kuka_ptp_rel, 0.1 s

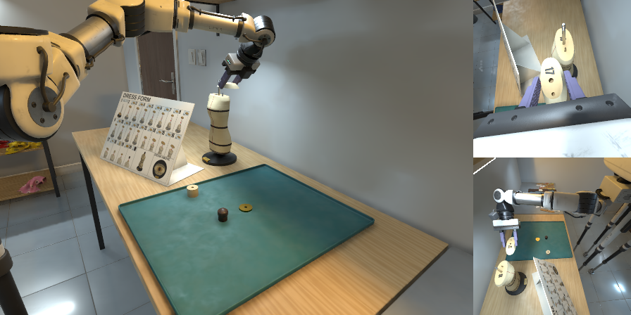R joints -48 118 107 75 -82 -101 67, 814 276 330, -6 69 -72, 100 8 -1, 46. Torso joints 680. Base. Camera 280 -532 447, 54 76 -37, 82 -57 2

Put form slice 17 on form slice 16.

PTP_REL {A1 0.58, A2 -0.56, A3 0.04, A4 -4.42, A5 1.13, A6 0.96, A7 4.36}
GRIP(42.1)
